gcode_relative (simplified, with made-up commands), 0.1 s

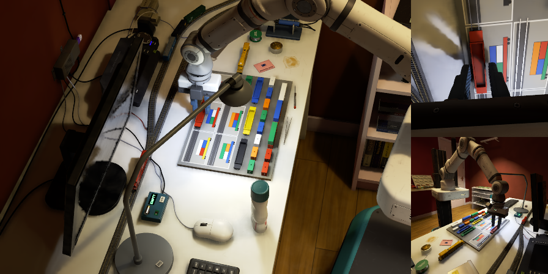R 705 29 39, 0 0 -100, -98 -21 1, 26. Base. Camera 68 1209 1421, 31 -59 -75, -90 -43 -4

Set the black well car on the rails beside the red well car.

G91 G1 X-9.1 Y4.7 Z3.6 A0.9 B0.3 C0.0 S25.5
